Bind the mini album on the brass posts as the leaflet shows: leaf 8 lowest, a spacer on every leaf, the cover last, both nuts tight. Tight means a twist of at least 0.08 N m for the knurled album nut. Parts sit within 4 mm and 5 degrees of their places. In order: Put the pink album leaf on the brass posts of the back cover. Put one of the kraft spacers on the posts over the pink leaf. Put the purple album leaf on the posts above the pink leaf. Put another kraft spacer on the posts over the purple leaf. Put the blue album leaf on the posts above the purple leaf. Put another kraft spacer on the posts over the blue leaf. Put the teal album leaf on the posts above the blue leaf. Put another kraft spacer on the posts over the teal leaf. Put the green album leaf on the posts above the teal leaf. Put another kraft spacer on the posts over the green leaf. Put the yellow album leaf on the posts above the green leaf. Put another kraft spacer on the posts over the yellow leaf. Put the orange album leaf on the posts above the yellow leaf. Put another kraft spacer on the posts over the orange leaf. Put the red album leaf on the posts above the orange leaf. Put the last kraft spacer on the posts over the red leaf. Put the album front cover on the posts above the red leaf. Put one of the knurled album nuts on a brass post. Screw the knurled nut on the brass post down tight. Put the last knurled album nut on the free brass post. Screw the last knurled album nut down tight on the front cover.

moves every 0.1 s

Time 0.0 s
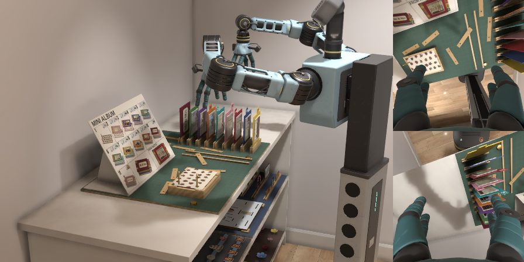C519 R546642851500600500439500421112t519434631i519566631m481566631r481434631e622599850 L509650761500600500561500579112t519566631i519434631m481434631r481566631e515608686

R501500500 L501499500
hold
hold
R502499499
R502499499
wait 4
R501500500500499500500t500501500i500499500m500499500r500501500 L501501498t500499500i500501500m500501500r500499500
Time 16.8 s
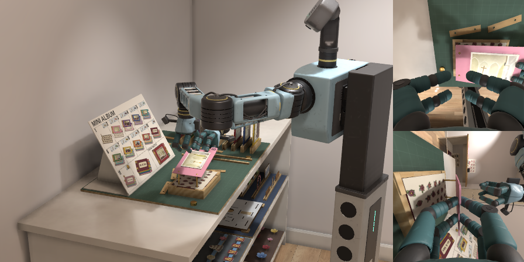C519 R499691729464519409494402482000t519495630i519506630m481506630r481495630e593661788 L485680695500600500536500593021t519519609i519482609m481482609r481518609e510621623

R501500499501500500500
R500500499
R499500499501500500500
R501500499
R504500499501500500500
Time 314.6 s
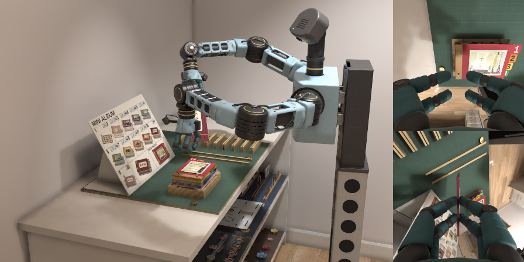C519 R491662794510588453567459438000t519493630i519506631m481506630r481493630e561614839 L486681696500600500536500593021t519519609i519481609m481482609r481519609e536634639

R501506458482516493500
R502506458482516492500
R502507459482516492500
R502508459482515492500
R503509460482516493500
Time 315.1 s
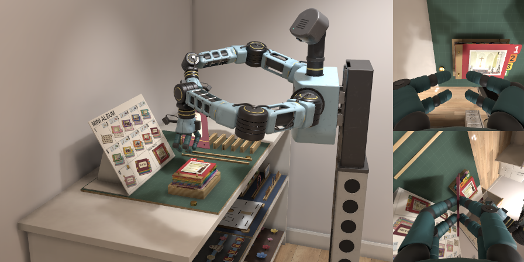C519 R491664775506572431548437438000t519493630i519506631m481506630r481493630e560620841 L486680696500600500536500593021t519519609i519481609m481482609r481519609e536634639

R505509461482516493500
R507511462483516493500
R508512463483515492500
R509514464482515492500
R510515466482516493500
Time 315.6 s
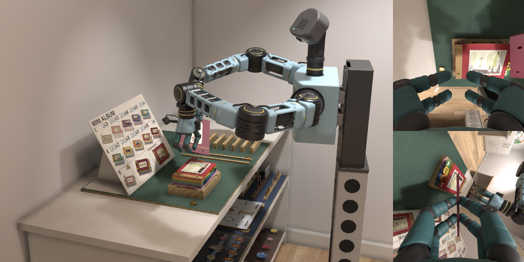C519 R493669758495553415527419448000t519493630i519506631m481506630r481493630e561627844 L486680696500600500536500593021t519519609i519481609m481482609r481519609e536634639

R512517467482516493500
R513517468483516493500
R514518468483516492500t500525485i500462470m500465471r500535473
R514519468483516492500
R515520468482515492500
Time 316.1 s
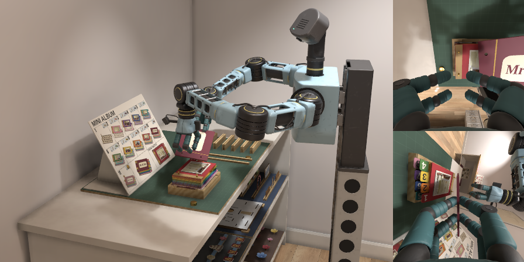C519 R498676744479532408507406466000t519493630i519506631m481506630r481493630e562638847 L486680696500600500536500593021t519519609i519481609m481482609r481519609e536635639

R514520468483515493500
R510524469485514494500
R505527471487512495500
R501524478491508496500
R499517486494505498500
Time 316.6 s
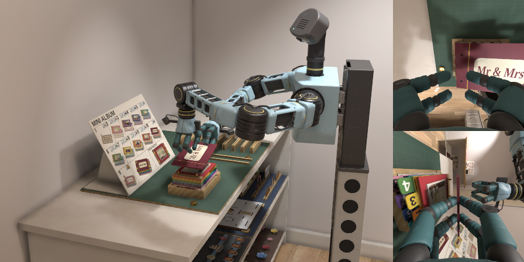C519 R499686732466517408495401484000t519493630i519506631m481506630r481493630e562658844 L486681696500600500536500593021t519519609i519481609m481482609r481519609e536635639

R500509493497503499500
hold
hold
hold
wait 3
R501502501
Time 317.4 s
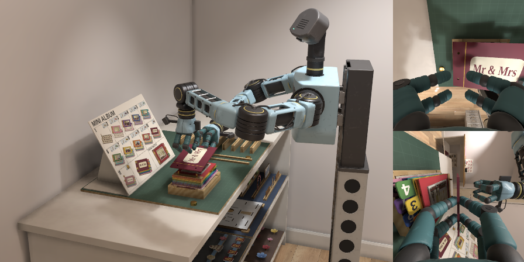C519 R499687731464516408494401485000t519493630i519506631m481506630r481493630e563662842 L486681696500600500536500593021t519519609i519481609m481482609r481519609e536635639

R501504501
R502505500500499500500
R502505500
R502505500
R501505501501499501500
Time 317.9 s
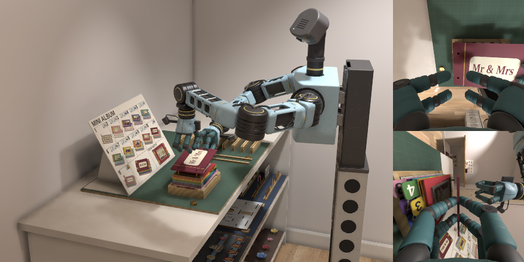C519 R499689730465516408494401485000t519493630i519506631m481506630r481493630e563663842 L486681696500600500536500593021t519519609i519481609m481482609r481519609e536635639

R501505501
R501504501
R502504501500500500500
R503502501
R502501501
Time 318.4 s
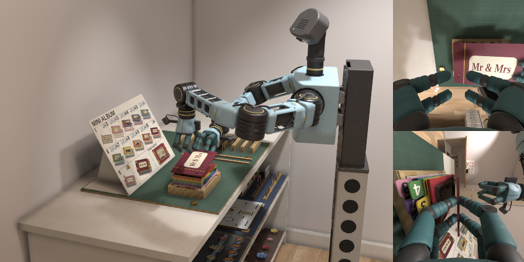C519 R500692731465517408495401484000t519493630i519506631m481506630r481493630e563664841 L486681696500600500536500593021t519519609i519481609m481482609r481519609e536635639

R501500502500500500500
Rt500524486i500461469m500464470
R502499501501500500500
R501499500
R500500499501500499500
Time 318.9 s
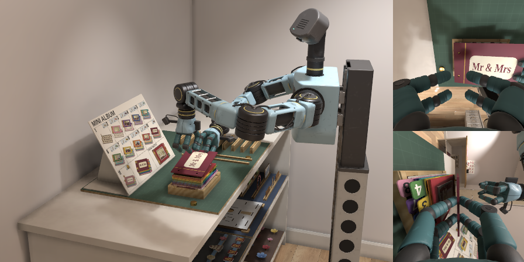C519 R500692731465517408494402483000t519493630i519506631m481506630r481493630e563663842 L486681696500600500536500593021t519519609i519481609m481482609r481519609e536635639

R499500499501500499500
hold
R502499499501500500500
R503500499501500500500
R502500500502500500500
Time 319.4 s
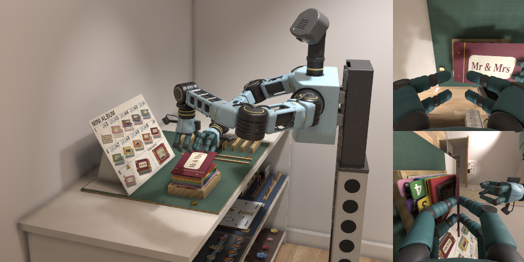C519 R499692731466519408493402482000t519493630i519506631m481506630r481493630e562662841 L486680696500600500536500593021t519519609i519481609m481482609r481519609e536635639

R500500501
R501499501
R503499501501500499500
R502499501
R500500501
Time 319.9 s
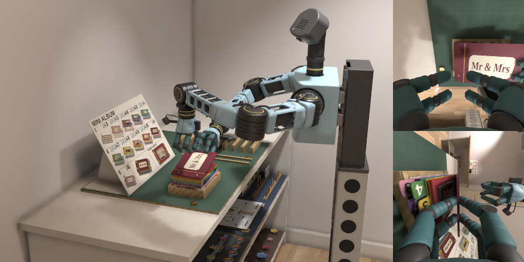C519 R500692730466521409493402480000t519493630i519506631m481506630r481493630e561660841 L486681696500600500536500593021t519519609i519481609m481482609r481519609e536635639

R500500500501500500500
R501500500502500500500
hold
R501499500
hold
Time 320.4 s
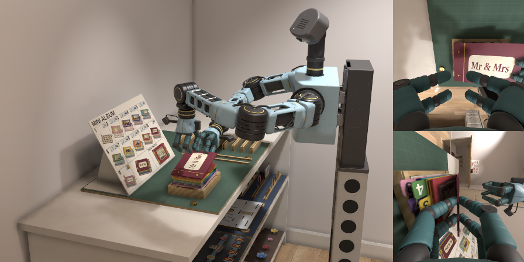C519 R499692730466523409492403478000t519493630i519506631m481506630r481493630e560658841 L486681696500600500536500593021t519519609i519481609m481482609r481519609e536635639

hold
hold
R501500499504500498500t500513494i500477487m500479487r500520489
R501501499508500497500t500499500i500499500m500501500r500501500
R501502500512500496500t500498500i500502500m500502500r500498500
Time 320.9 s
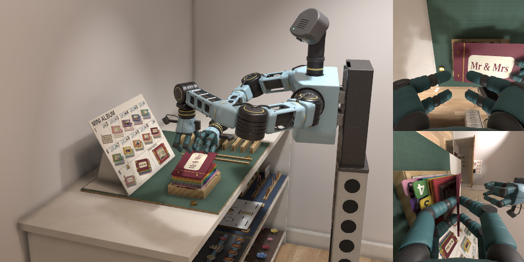C519 R499693731466528410490404474000t519491631i519508632m481508631r481492630e559655841 L486680696500600500536500593021t519519609i519481609m481482609r481519609e536635639

R502504502512500496500t500496500i500504500m500504500r500496500
R503505506509500497500t500497499i500504499r500496499
R505506512505500498500
R507505518t500499500
R509503521501500499500m500501500
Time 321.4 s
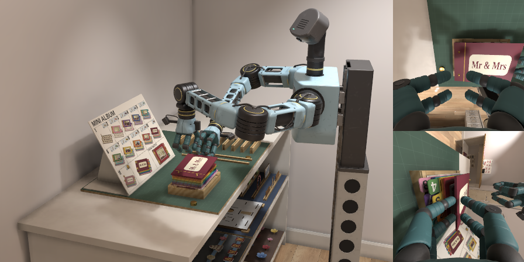C519 R501695734468538413487408464008t519488630i519512631m481511631r481487630e557644841 L486681695500600500536500593021t519519609i519481609m481482609r481519609e536635639

R510498523503500499500r500502500
R509492523505500499500t500499500i500502500m500502500r500501501
R508485518508499497500r500500501
R506481511510499496500m500502500r500499501
R503478506512500495500
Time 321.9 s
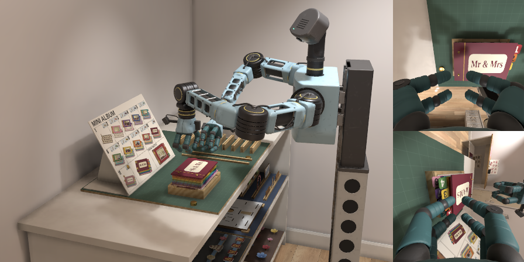C519 R504691742469547417484412456011t519487630i519514631m481513631r481487631e560633845 L486680696500600500536500593021t519519609i519481609m481482609r481519609e536635639

R502479504512500495500r500499500
R501485503509500497500r500499500
hold
R501497501
hold
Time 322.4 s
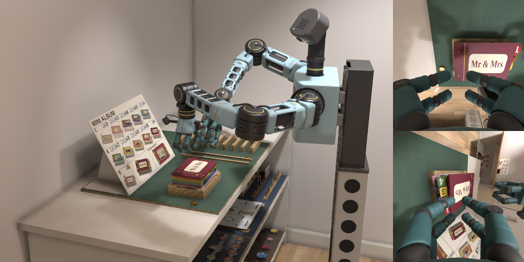C519 R504687743471556422481417448011t519487630i519514631m481514631r481487631e560617839 L486681696500600500536500593021t519519609i519481609m481482609r481519609e536635639

hold
hold
R503486505503497500500 L503498497500493500500t500505500i500495500m500494500r500506500
R505473511506493500500 L504498495500486500500
R509465516509488500500 L504497492501480499500
R514467517512484499500 L505497491501477499500t500502500m500498500
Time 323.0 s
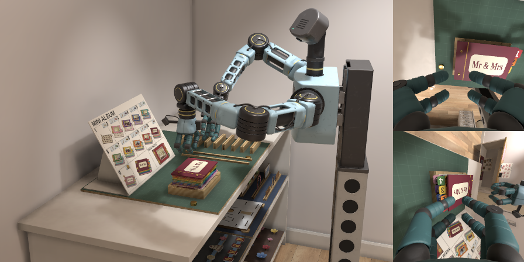C519 R506680746476560423484420442011t519487630i519514631m481514631r481486631e563609838 L486680694501600500524499597030t519523609i519477609m481476609r481524609e537635638

R517475517513482499500 L505497491501476499500
R518484516514481499500 L505499491500476499500
R519491516515480500500 L504501492500476498500
R520495515515480500500 L504503492500476498500
R521497514515480500500e502489490 L505505492501476499500
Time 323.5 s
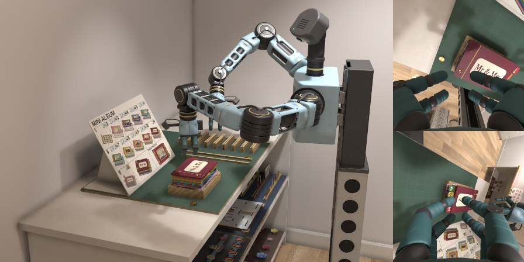C519 R513673753496574433502433426011t519487630i519514631m481514631r481486631e568598834 L488680690503600502488498599032t519524609i519476609m481476609r481524609e540635635

R521497514515480499500e500494494 L505506491501476499500
R521497514515480499500e499495493 L505509491501476499500
R521498514515480499500e499494491 L505511491500476498500
R521498514515480500500e499496493 L505514491500476498500
R521498514515480500500e498497493 L505515491500476499500
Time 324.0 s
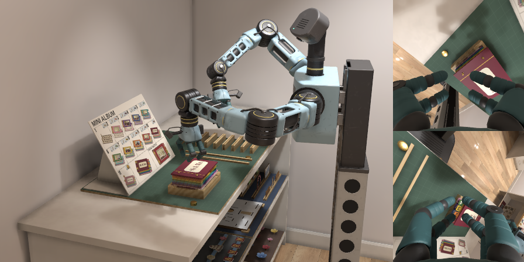C519 R522673759514587452525450417011t519487630i519514631m481514631r481486631e569595831 L489685686504600504454498589032t519524609i519476609m481476609r481524609e543636632

R522497514515480500500 L505517492501476499500
R522498514515480499500 L505519492501477499500
R522498513515480499500 L505522491501477499500
R521498513515480499500 L505524491500476499500
R522498513515479499500 L505527491500476499500
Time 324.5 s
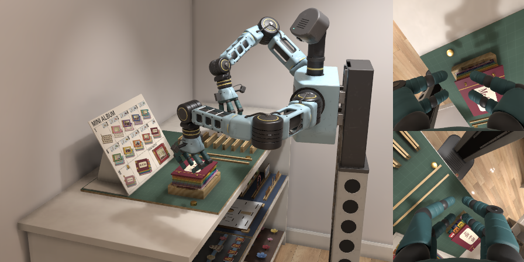C519 R531672765524594477548468419011t519487630i519514631m481514631r481486631e569592827 L491693682504600506426498567032t519524609i519476609m481476609r481524609e547639629

R522498514515479500500 L504528491500476499500
R522498514515480500500 L504528492501476499500
R522498514515480500500 L504528492501477499500
R522498513515480499500 L504526495501479499500
R522498513515480499500 L503522497500483499500
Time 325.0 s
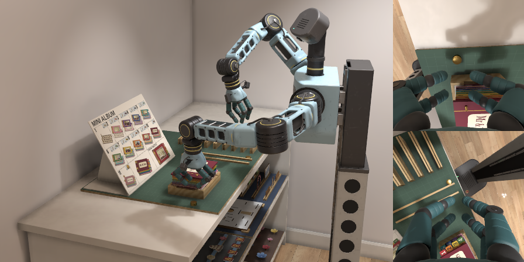C519 R540671771527596506571484431011t519487630i519514631m481514631r481486631e571587821 L492706679503600509408500538032t519524609i519476609m481476609r481524609e550641627

R522499513515480499500 L502514499500489500500
R522499514515481500500
R523499514515481500500
R522498513514481500500
R520498512512483499500 L501499501500500500500
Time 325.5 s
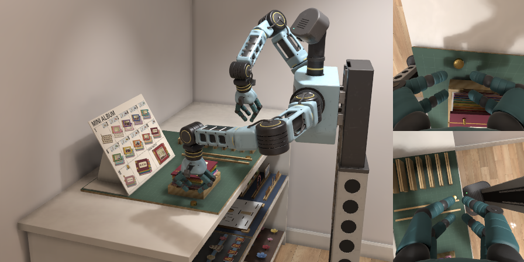C519 R549671777522592534588497453011t519487630i519514631m481514631r481486631e574583815 L492710678503600509404500529032t519524609i519476609m481476609r481524609e551642627

R516499509510486499500
R510500507
R505500503503496500500
R503499502501499500500
R502499501
